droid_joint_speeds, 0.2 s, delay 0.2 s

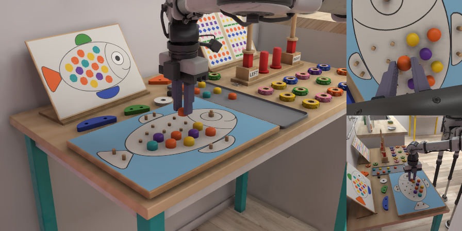R joints -68 102 99 126 86 75 54, 629 45 844, 0 0 -100, -94 34 -1, 23. Torso joints 605. Base. Camera 254 837 1200, 41 -82 -40, -89 -45 -1

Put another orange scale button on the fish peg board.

[0.00, 0.00, 0.00, 0.00, 0.00, 0.00, 0.00, 1.00, 0.000, 0.000, 0.000, 0.00]
